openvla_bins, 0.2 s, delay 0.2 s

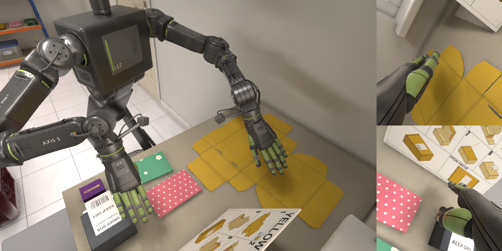R -162 182 596, -8 60 80, 52 71 -48, 60, tips 20 72 107, 26 142 99, 4 153 102, -18 145 97, -39 125 83. L 240 93 707, 18 57 80, -46 -67 58, 30, tips 55 -104 74, 27 -144 97, 4 -154 102, -18 -145 98, -39 -120 88. Base. Camera 1460, 0 -74 -67

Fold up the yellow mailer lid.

129 128 128 128 128 128 164 128 128 128 128 129 127 128 128 128 128 128 128 128 128 128 129 128 128 128 128 128 80 128 128 128 128 128 128 128 128 128 128 128 128 128 128 128 140 149 149
